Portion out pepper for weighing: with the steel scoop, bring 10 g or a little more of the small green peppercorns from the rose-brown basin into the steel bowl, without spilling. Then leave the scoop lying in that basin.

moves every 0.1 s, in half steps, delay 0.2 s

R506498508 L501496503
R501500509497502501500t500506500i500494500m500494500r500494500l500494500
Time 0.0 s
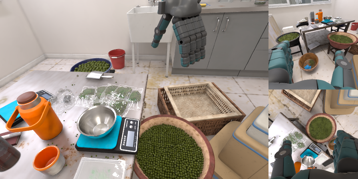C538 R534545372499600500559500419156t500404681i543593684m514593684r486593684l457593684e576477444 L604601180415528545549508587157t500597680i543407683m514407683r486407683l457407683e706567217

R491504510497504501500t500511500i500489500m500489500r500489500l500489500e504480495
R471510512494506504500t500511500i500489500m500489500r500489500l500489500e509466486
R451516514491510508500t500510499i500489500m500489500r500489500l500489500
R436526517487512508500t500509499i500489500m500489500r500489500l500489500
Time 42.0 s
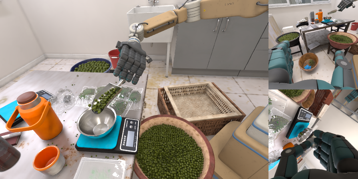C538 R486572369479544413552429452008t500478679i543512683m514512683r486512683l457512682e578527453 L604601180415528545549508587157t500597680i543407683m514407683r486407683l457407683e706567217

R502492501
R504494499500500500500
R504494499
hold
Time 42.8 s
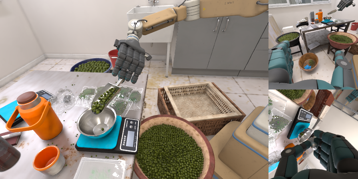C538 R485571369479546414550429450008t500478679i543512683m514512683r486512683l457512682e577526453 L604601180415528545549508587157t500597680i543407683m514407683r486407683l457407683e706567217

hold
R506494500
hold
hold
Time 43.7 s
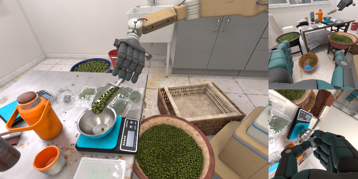C538 R486569368481549415548429448008t500478679i543512683m514512683r486512683l457512682e576524452 L604601180415528545549508587157t500597680i543407683m514407683r486407683l457407683e706567217

R496478492513504487500
R496478492513504487500
R497478491511504487500
R495478488511504487500
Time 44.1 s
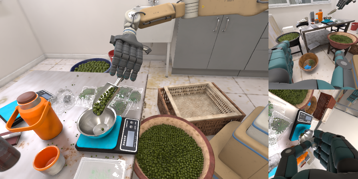C538 R484566366484559420539430441008t500478679i543512683m514512683r486512683l457512682e572523449 L604601180415528545549508587157t500597680i543407683m514407683r486407683l457407683e706567217

R496478486511506487500
R495476484511506487500
R495478482508506488500
R496478480508508488500
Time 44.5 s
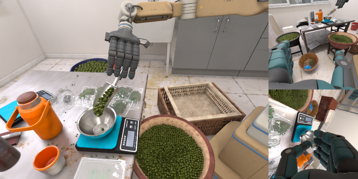C538 R483563364488566426530431434008t500478679i543512683m514512683r486512683l457512682e569524446 L604601180415528545549508587157t500597680i543407683m514407683r486407683l457407683e706567217

R495478482509508486500
R495478482509508486500
R495480482508508488500
R495482484508508488500
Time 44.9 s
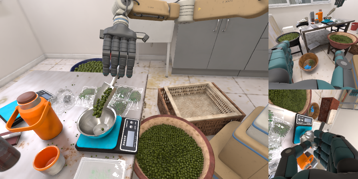C538 R481559360491572431519433428008t500478679i543512683m514512683r486512683l457512682e563527439 L604601180415528545549508587157t500597680i543407683m514407683r486407683l457407683e707567217

R495482484506508489500
R496484486505508491500
R499486491504506493500
R500488494503504497500
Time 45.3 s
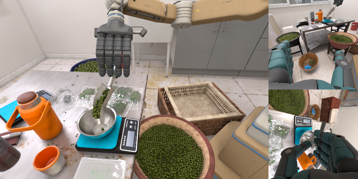C538 R479557356494576436508436424008t500478679i543512683m514512683r486512683l457512682e558529431 L604601180415528545549508587157t500597680i543407683m514407683r486407683l457407683e707567217

R501492496501502498500
hold
hold
hold
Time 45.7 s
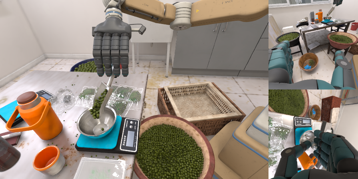C538 R479555355495578437504437422008t500478679i543512683m514512683r486512683l457512682e556529427 L604601180415528545549508587157t500597680i543407683m514407683r486407683l457407683e707567217

hold
hold
R502496501
hold
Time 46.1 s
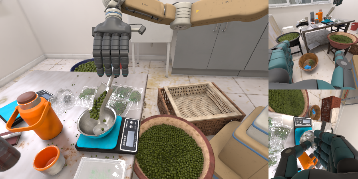C538 R479556355495578437504437422008t500478679i543512683m514512683r486512683l457512682e556529427 L604601180415528545549508587157t500597680i543407683m514407683r486407683l457407683e707567217

hold
Rt500522491m500492497
hold
hold
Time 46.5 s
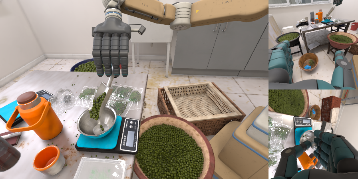C538 R479556355495578437504437422008t500478679i543512683m514512683r486512683l457512682e555529427 L604601180415528545549508587157t500597680i543407683m514407683r486407683l457407683e707567217

hold
hold
hold
hold
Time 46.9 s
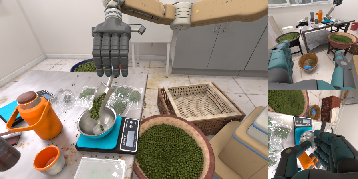C538 R479556355495578437504437422008t500478679i543512683m514512683r486512683l457512683e555529427 L604601180415528545549508587157t500597680i543407683m514407683r486407683l457407683e707567217

R502494501502502501500
R503494499503502499500
R502490494501504496500
R499490491502506494500
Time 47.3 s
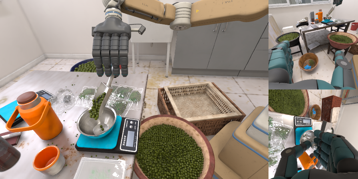C538 R478555355495578438503438421008t500478679i543512683m514512683r486512683l457512682e555529427 L604601180415528545549508587157t500597680i543407683m514407683r486407683l457407683e707567217

R497488489504508495500
R499488489504508495500
R497486491504508493500
R496488492504508493500
